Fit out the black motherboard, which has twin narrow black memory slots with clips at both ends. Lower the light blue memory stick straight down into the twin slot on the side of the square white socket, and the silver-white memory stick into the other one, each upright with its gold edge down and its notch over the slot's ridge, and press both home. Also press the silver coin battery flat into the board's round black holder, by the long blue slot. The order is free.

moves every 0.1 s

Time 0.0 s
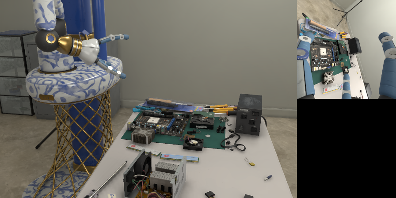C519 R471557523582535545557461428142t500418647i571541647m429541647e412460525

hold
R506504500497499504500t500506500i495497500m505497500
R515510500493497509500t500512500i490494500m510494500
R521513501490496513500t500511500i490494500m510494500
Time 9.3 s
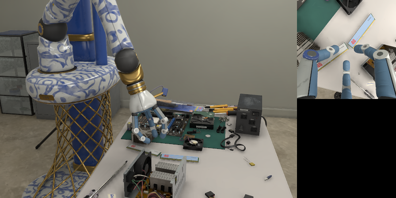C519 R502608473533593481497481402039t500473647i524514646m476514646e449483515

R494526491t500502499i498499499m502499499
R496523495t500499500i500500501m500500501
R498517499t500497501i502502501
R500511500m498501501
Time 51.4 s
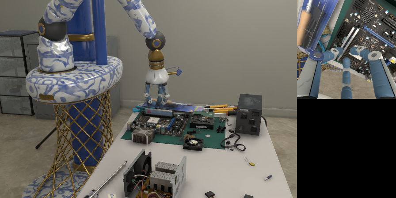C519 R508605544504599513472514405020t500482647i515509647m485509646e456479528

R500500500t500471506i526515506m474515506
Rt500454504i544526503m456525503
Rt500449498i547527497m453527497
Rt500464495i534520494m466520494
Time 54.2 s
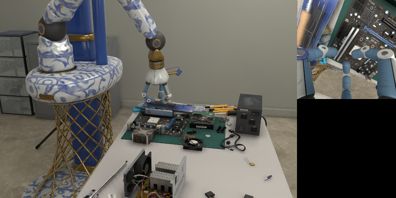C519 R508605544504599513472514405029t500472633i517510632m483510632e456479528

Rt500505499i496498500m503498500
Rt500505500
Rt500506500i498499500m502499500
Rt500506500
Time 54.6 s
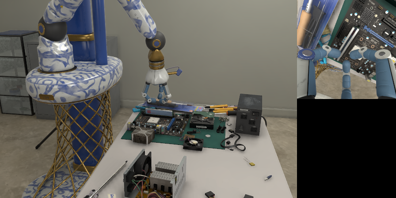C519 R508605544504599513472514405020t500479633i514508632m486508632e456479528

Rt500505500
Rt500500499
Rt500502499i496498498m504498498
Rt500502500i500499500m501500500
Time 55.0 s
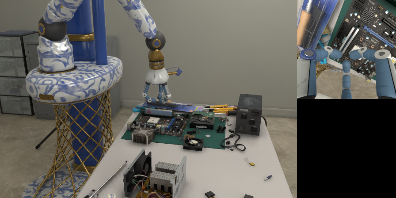C519 R508605544504599513472514405016t500481632i513508632m487507632e456479528

Rt500502499i498498498m502499498
Rt500505498i495497497m505497497
Rt500501501i501501501m498501501
R500501500
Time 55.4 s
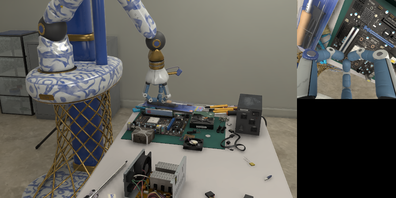C519 R508605544504599513472514405011t500485632i511506631m489506631e456479528

R500503501
R500504501m498501501
R500504500
R500504500
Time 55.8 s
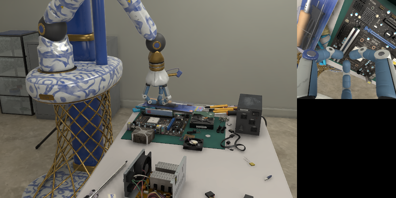C519 R508607545504599513472514405016t500484633i513508632m486508632e457480528

R500504500
R500505501
R500506501
R500506501
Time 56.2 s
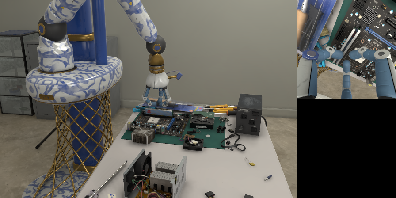C519 R508609545504599513472514405016t500484633i513508632m486508632e458481528

R500505501
R500506501
R500506500e502505498
Re501503498
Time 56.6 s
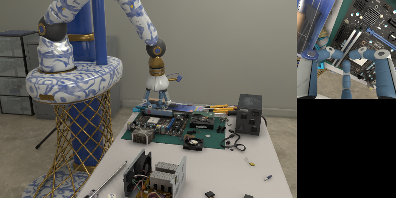C519 R508612545504599513472514405016t500484633i513508632m486508632e460483528

hold
hold
hold
R499503499501500499500t500499500i502501500m499501500
R499505498503500499500
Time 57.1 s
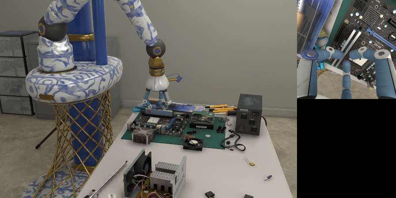C519 R508613545505599514472514405016t500484633i514508633m486508632e460484527

R499506498504500499500
R499505499503500499500
R499504500
R500503500
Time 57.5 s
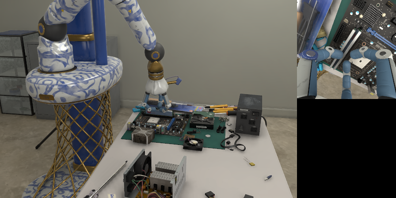C519 R507615545506598518472519406018t500483633i515509633m485509632e459486523

R500503500
R500503501
hold
hold
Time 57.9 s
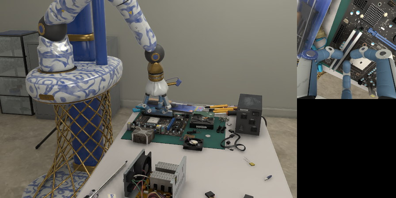C519 R508616545506598518472519406018t500483633i515509633m485509632e460487523

R500500500t500499500
hold
Rt500503500i498499500m502498500
Rt500505500i496498500m504497500
hold
Rt500505500i496498500m504498500
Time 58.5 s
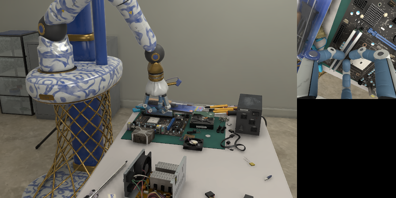C519 R508616545506598518472519406012t500487633i513507633m488507633e460487523

Rt500504500i496497500m504498500
Rt500502500i496497500m504498500
Rt500499500i495497500m500500499
Ri495497499m499500499
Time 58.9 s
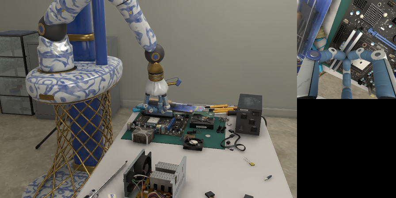C519 R508616545506598518472519406006t500488633i509506634m491506633e460487523

Ri495496499
Rt500502499i498498498m502498499
Rt500505497i496497495m506496497
hold
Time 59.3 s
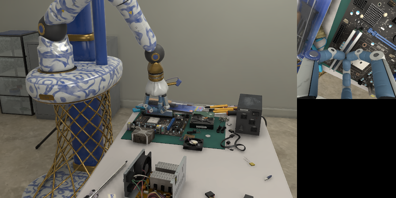C519 R508616545506598518472519406004t500488633i506505633m492505632e460487523

hold
Rt500504498i497496497m503497498
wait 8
Ri498496498
R500499500
R500498500
R500498500m503496497
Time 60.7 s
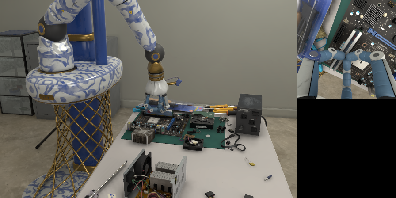C519 R508616545506598518472519406003t500488633i506505633m493505632e460487523

R500498500
R500498500
hold
Ri497497497m503497498
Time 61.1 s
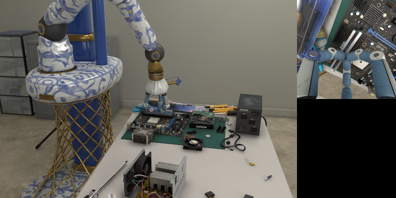C519 R508615545506598518472519406003t500488633i506505633m493505632e459486523

hold
hold
R499499500499501501500i496496496m504497497
R498498500497501501500t500505497m504496496
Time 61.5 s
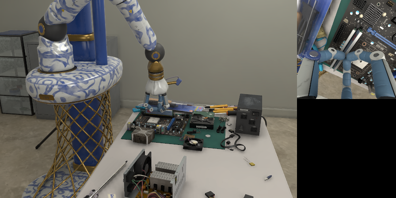C519 R507615545505599516471517406003t500488633i506505633m493505632e460486524

R498499501495500501500t500506497i495495495m505496496
R498499501495500501500
R499500500496500501500t500505497i496496496m503497497
R499500500497500501500
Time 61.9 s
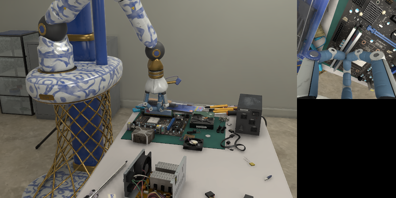C519 R507615545504599510471511405003t500488633i506505633m493506632e462484530

R499500500i495495496m504496497
Rt500505497i495495495m505495496
hold
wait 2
R500499499
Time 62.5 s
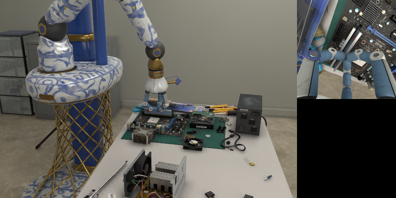C519 R507615545504600509471510405003t500488633i506505633m493506632e462483531

hold
R500500499
hold
R500501499
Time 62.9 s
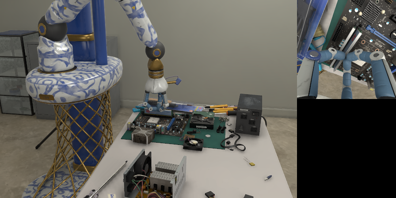C519 R507615544503600509471510405003t500488633i506505633m493505632e462483531

hold
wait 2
R500500500
R500499500
hold
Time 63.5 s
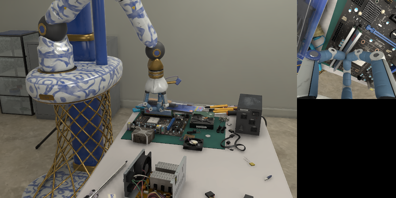C519 R507615544503600509471510405003t500488633i506505633m493506632e462483531

R500498501
hold
hold
Rt500506496i494495495
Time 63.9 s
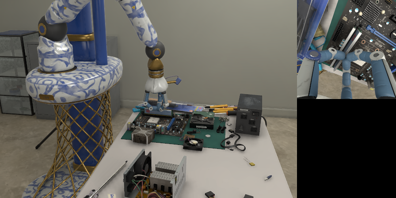C519 R507615545503600509471510405002t500488633i506505632m494503631e462483531

Rm505497496
Rt500507496i493494494m506498496
R500500500t500509494i491492492m508497494
R500501501m509497493
R500501502t500509494i490491491
R500502502
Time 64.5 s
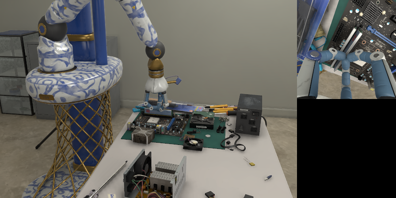C519 R507615545504600509471510405000t500490633i505506632m494502631e462483531

R500503501m509497494
R500504501i491490492
R500505501
R500506501
hold
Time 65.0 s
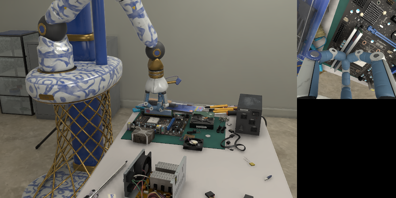C519 R507615545504599509471510405000t500490632i505507632m494502630e463484531

hold
R500506500
R500507500
R500508501
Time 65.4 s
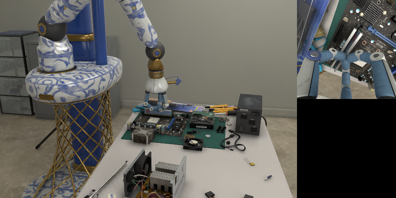C519 R507615545504599509471510405000t500490632i505507632m494502630e463484531

R500508501
hold
hold
R500508501
R500509501
R500510501
hold
R500510501
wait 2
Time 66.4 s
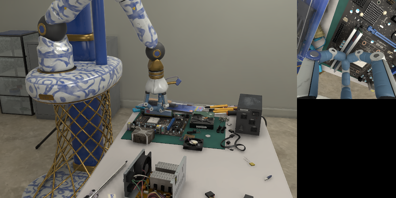C519 R507616545504599509471510405000t500489631i505507631m494501630e463484531

R500511501
R500512501
R500513501
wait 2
R500510502
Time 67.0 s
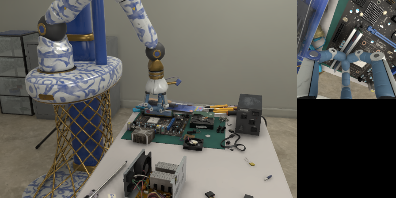C519 R507616545504599509471510405001t500489631i505507631m494501629e463484531

R499506501t500507497i493493495m507498497
R500502500t500502499i497497499m502499499
R500499499t500499500i500500499m500500499e498500497
R500498499t500498499i501501499m499501499
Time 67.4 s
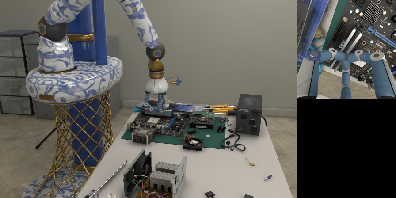C519 R507615545503599509471510405001t500489632i505507631m494501630e462484530

R500497499t500493501i508503500m493505501
R500490500502500499500t500493501i510503501m491507502
R499483500504499499500m492507503
R498478499504499499500i506501501
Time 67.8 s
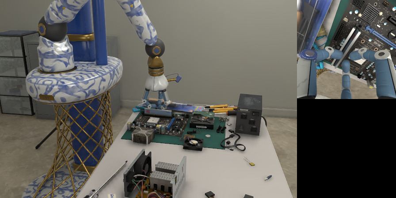C519 R507612545504599511471512405015t500483632i512509631m487506631e459482528

R499478498504500499500
R499486499m499501501
hold
R500500500501500500500
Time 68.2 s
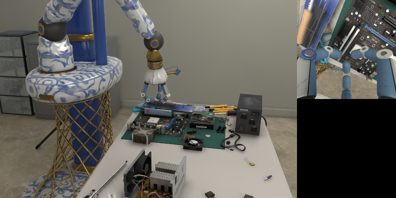C519 R507605544505599515472516405021t500481632i516510632m484509632e454479526

hold
hold
Ri501500501
Rt500492506i507504506m493504506
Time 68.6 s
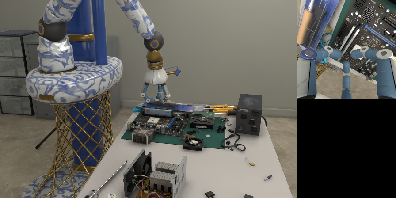C519 R507605544505599516472517406022t500481633i517510633m484509633e454479525

Rt500476514i523513515m476514515
Rt500455516i539523516m460523516
Rt500451509i546527508m454527508
Rt500461501i532519501m468518501
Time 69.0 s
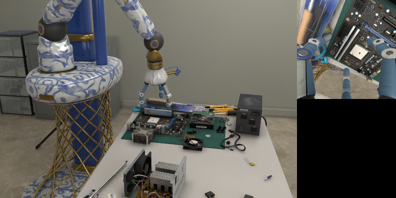C519 R507605544505599516472517406119t500433650i558534650m441534650e454479525

Rt500478497i519511497m481511497
Ri508504498
hold
Rt500505500i499499499m501500499
Rt500513499i493496499m507496499
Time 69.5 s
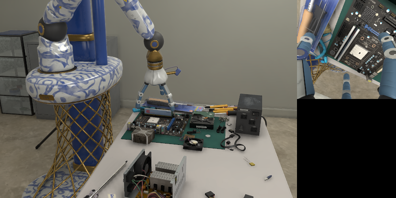C519 R507605544505599516472517406142t500422647i569540647m431540647e454479525

Rt500513499i490495499m509495499
Rt500510499i490495499m509495499
Rt500506500i490494500m510494500
Rt500504500i489493500m510494500
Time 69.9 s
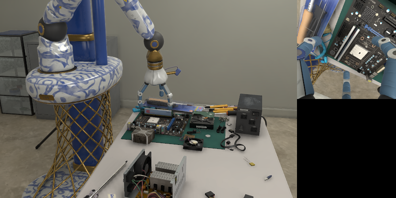C519 R507605544505599516472517406115t500435646i556533646m443533647e454479525

Rt500504500i489493500m511494500
Rt500505500i489494500m510494500
Rt500507500i489494500m510494500
Rt500508500i489494500m510494500
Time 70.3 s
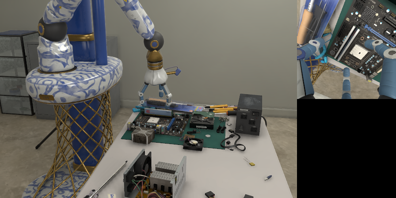C519 R507605544505599516472517406091t500441646i543525646m455526647e454479525

Rt500508500i490494500m510494500
Rt500509500i490494500m510494500
Rt500509500i490494500m510494500
Rt500509500i490494500m510494500
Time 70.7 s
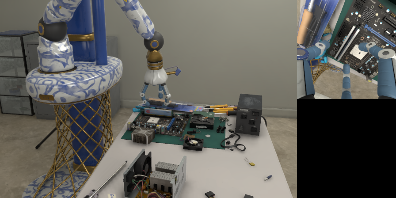C519 R507605544505599516472517406069t500451646i533519646m465520647e454479525

Rt500512500i490494500m511494500
Rt500512500i490494500m511494500
Rt500512500i490494500m511494500
Rt500512500i496498500m509495500
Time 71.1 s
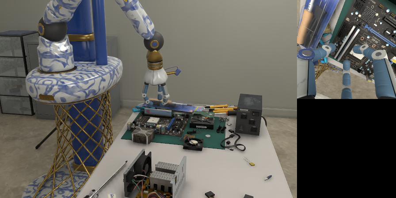C519 R507605544505599516472517406039t500466647i520512647m479512647e454479525

Rt500512500i496497500m505497500
Rt500512500i497498500m503498500
Rt500501500i496497499m504498499
Rt500504498i490494496m510494496
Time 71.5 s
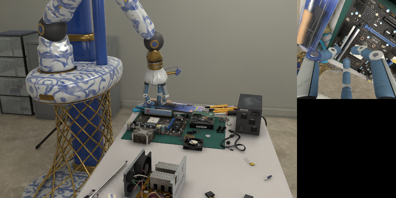C519 R507605544505599516472517406025t500477647i517510647m483510647e454479525

Rt500504500i499500500m501500500
Rt500506498i496498498m504498498
Rt500499501i504503502m495502502
Rt500499500i501501500m498501500
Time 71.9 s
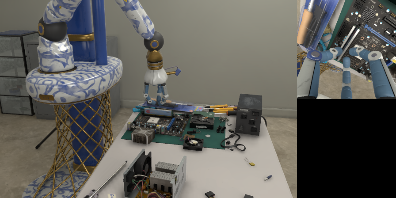C519 R507605544505599516472517406019t500480646i514508645m486508646e454479525

Rt500500502i503502502m496502502
Rt500502501m498501501
hold
R500500500502500499500
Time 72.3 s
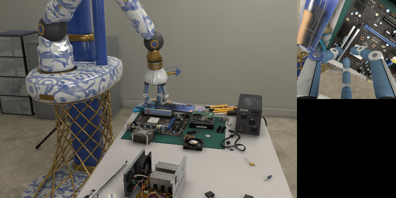C519 R507605544506598516472517406022t500481647i516509647m484509647e454479525

R500500500505500499500
R499502499507500499500
R499503499507500498500
R500503498507500497500
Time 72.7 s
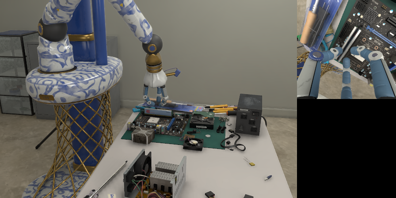C519 R507606544508596526472527408021t500481647i516509647m484509647e451482518

R500504498508500497500
R500506498508500498500
R499507498508500498500
R499506499507500498500
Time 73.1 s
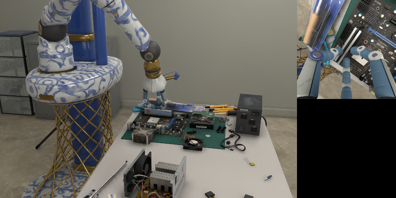C519 R507608544511592537473538412021t500481647i516509647m484509647e448489509

R499506499506500498500
R499506498505500498500
R500504498504500498500
R500502499
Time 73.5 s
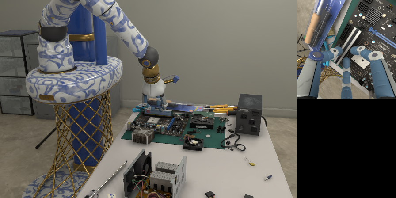C519 R506610543514589543475545414021t500481647i516509647m484509647e445494503

R500501500
hold
hold
R499504500501500501500
R499509500
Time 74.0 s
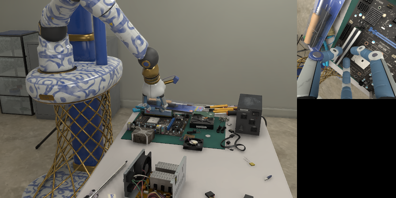C519 R506611543513589543474545415021t500481647i516509647m484509647e445495503

R500509501
R500506501
R500503500
hold
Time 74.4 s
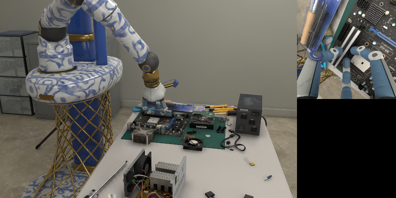C519 R506614544513589544474545415022t500481647i516509647m484509647e446498502

hold
Rt500506500i495497500m505498500
R500500501
Rt500501500m505497500
Rt500499499i495497500m505497500
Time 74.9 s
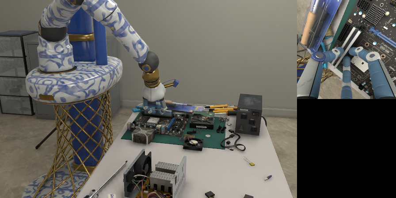C519 R506614544513589544474546415013t500484648i512507647m488507647e446497502

Ri495497500m505497500
Ri495497500m505497500
Ri495497500m505497500
Rt500502500i498498499m502498499
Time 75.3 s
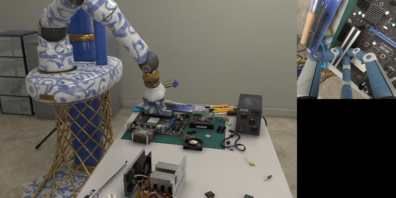C519 R506614544513589544474545415008t500482647i508505648m492505648e446498502

Rt500507498i492495495m508495495
Rt500515493i483490488m516490488
Rt500513494i485491490m514491490
Rt500508497i492495495m508495495
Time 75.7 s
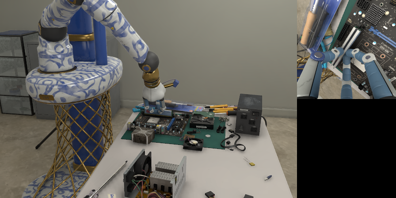C519 R506614544513589544474545415004t500484647i506504646m494504646e446498502

Rt500506498i493496496m506496496
hold
R500501501
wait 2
R500500501
hold
Rt500506497i493495496m507495496
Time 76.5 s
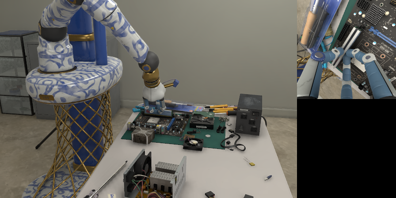C519 R506614544513589543474545415004t500484647i506504647m494504646e446497502

R500501501t500507497i492494495m508494495
Rt500508496i491494494m509494494
R500501501498499501500t500506497i493495496m507495496
R500500501495499502500
R500500502492500502500e512487517
